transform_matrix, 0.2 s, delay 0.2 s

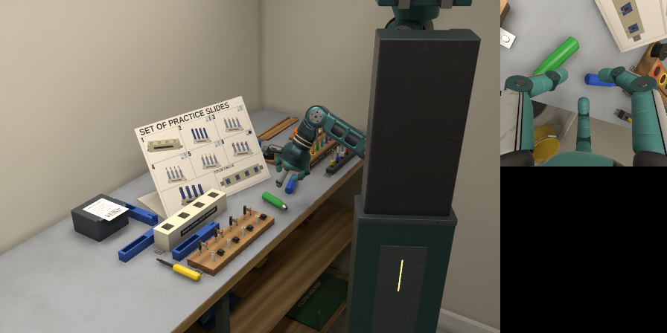R 206 305 95, 42 28 -86, 86 -43 28, 48, tips 0 -33 152, 28 16 153, -28 16 152. Base. Camera -1316 272 922, 88 8 -46, 8 -100 -2
matrix: 0.294 0.858 0.421 0.206 0.859 -0.430 0.276 0.305 0.418 0.281 -0.864 0.095; gripper: 0.048; thumb: 0.000 -0.033 0.152; index: 0.028 0.016 0.153; middle: -0.028 0.016 0.152
base: 0.000 0.000 0.000

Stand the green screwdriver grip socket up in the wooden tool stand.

matrix: 0.208 0.890 0.406 0.168 0.859 -0.365 0.358 0.318 0.467 0.274 -0.840 0.078; index: 0.028 0.017 0.153; middle: -0.028 0.017 0.153
